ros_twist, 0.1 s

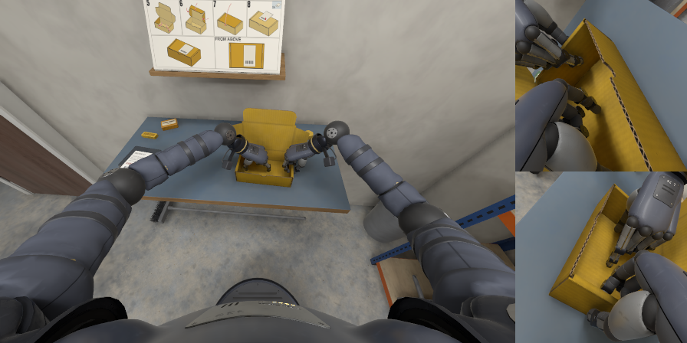R 554 -138 889, 1 -1 -100, 19 98 0, 1, tips 15 39 124, 16 63 123, 6 46 63, -10 43 56, -22 42 51. L 581 -1 867, 17 -2 -98, 8 100 -1, 54, tips 16 1 125, 15 -91 126, 6 -44 70, -10 -41 62, -22 -40 56. Base. Head 0 52. Camera 121 0 1433, 62 0 -79, 0 -100 0

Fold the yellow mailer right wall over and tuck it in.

right_twist: {linear: {x: 0.000, y: 0.000, z: 0.000}, angular: {x: 0.00, y: 0.00, z: 0.00}}
right_gripper: {position: 0.009}
right_thumb: {thumb_x: 0.000, thumb_y: -0.073, thumb_z: 0.000}
right_index: {index_x: -0.004, index_y: 0.048, index_z: 0.010}
right_middle: {middle_x: 0.000, middle_y: -0.014, middle_z: 0.020}
right_ring: {ring_x: 0.000, ring_y: -0.005, ring_z: 0.021}
right_little: {little_x: 0.003, little_y: -0.010, little_z: 0.010}
left_twist: {linear: {x: 0.000, y: 0.000, z: 0.000}, angular: {x: 0.00, y: 0.00, z: 0.00}}
left_gripper: {position: 0.053}
left_thumb: {thumb_x: 0.000, thumb_y: 0.000, thumb_z: 0.000}
left_index: {index_x: 0.000, index_y: 0.000, index_z: 0.000}
left_middle: {middle_x: 0.000, middle_y: 0.000, middle_z: 0.000}
left_ring: {ring_x: 0.000, ring_y: 0.007, ring_z: 0.011}
left_little: {little_x: 0.000, little_y: 0.000, little_z: 0.000}
cmd_vel: {linear: {x: 0.000, y: 0.000}, angular: {z: 0.00}}
head: {pan: 0.00, tilt: 0.00}
